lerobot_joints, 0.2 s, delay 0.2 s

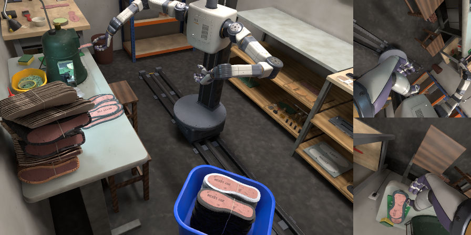R joints 78 88 -94 98 -125 49 58, 536 -628 794, 82 -51 -26, -22 14 -97, 21, tips 15 29 124, 21 64 125, 4 65 125, -13 65 122, -28 67 110. L joints 55 70 -50 100 -48 87 -90, 436 231 919, -38 -93 -1, -17 6 98, 40, tips 15 -19 124, 21 -74 126, 4 -74 125, -12 -75 121, -28 -76 109. Torso joints 541. Base. Camera 1526 1001 1706, -59 -48 -65, -67 74 6
{"right_j1.pos": 77.7, "right_j2.pos": 88.0, "right_j3.pos": -93.6, "right_j4.pos": 97.5, "right_j5.pos": -125.1, "right_j6.pos": 49.0, "right_j7.pos": 58.2, "right_grip.pos": 22, "right_thumb_x.pos": 14.9, "right_thumb_y.pos": 28.8, "right_thumb_z.pos": 124.2, "right_index_x.pos": 21.1, "right_index_y.pos": 64.4, "right_index_z.pos": 125.4, "right_middle_x.pos": 3.7, "right_middle_y.pos": 64.7, "right_middle_z.pos": 124.8, "right_ring_x.pos": -12.8, "right_ring_y.pos": 64.8, "right_ring_z.pos": 121.6, "right_little_x.pos": -27.7, "right_little_y.pos": 67.0, "right_little_z.pos": 109.6, "left_j1.pos": 55.1, "left_j2.pos": 70.3, "left_j3.pos": -50.2, "left_j4.pos": 100.1, "left_j5.pos": -47.8, "left_j6.pos": 86.6, "left_j7.pos": -90.1, "left_grip.pos": 42, "left_thumb_x.pos": 14.7, "left_thumb_y.pos": -18.9, "left_thumb_z.pos": 124.4, "left_index_x.pos": 21.1, "left_index_y.pos": -73.9, "left_index_z.pos": 125.5, "left_middle_x.pos": 4.1, "left_middle_y.pos": -74.2, "left_middle_z.pos": 125.4, "left_ring_x.pos": -12.4, "left_ring_y.pos": -74.7, "left_ring_z.pos": 121.5, "left_little_x.pos": -27.6, "left_little_y.pos": -76.5, "left_little_z.pos": 109.3, "t1.pos": 541.5, "forward.pos": 0.0, "left.pos": 0.0, "turn_left.pos": 0.0}

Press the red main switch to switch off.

{"right_j1.pos": 81.2, "right_j2.pos": 88.8, "right_j3.pos": -89.3, "right_j4.pos": 87.5, "right_j5.pos": -102.3, "right_j6.pos": 61.9, "right_j7.pos": 23.5, "right_grip.pos": 22, "right_thumb_x.pos": 14.9, "right_thumb_y.pos": 28.1, "right_thumb_z.pos": 124.0, "right_index_x.pos": 21.1, "right_index_y.pos": 64.3, "right_index_z.pos": 125.4, "right_middle_x.pos": 3.7, "right_middle_y.pos": 64.8, "right_middle_z.pos": 124.8, "right_ring_x.pos": -12.7, "right_ring_y.pos": 64.6, "right_ring_z.pos": 121.8, "right_little_x.pos": -27.6, "right_little_y.pos": 67.2, "right_little_z.pos": 109.6, "left_j1.pos": 55.1, "left_j2.pos": 70.2, "left_j3.pos": -50.2, "left_j4.pos": 100.0, "left_j5.pos": -47.8, "left_j6.pos": 86.6, "left_j7.pos": -90.1, "left_grip.pos": 41, "left_thumb_x.pos": 14.7, "left_thumb_y.pos": -18.4, "left_thumb_z.pos": 124.1, "left_index_x.pos": 21.1, "left_index_y.pos": -74.2, "left_index_z.pos": 125.3, "left_middle_x.pos": 3.5, "left_middle_y.pos": -74.2, "left_middle_z.pos": 125.1, "left_ring_x.pos": -12.2, "left_ring_y.pos": -74.5, "left_ring_z.pos": 121.3, "left_little_x.pos": -27.6, "left_little_y.pos": -76.6, "left_little_z.pos": 109.0, "t1.pos": 541.5, "forward.pos": 0.1, "left.pos": 0.2, "turn_left.pos": 0.0}
